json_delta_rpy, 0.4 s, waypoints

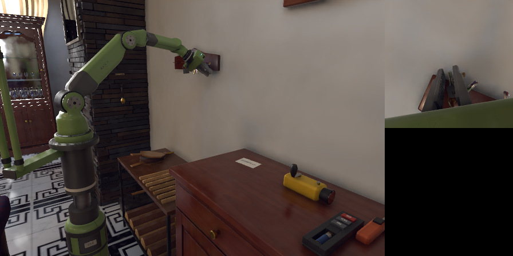R 439 530 1162, 70 39 -59, -71 47 -53, 19. Camera 605 -741 1216, -20 94 -26, 98 20 1

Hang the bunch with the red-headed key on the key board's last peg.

{"arm": {"position": {"x": -48.4, "y": -64.5, "z": 7.0}}}
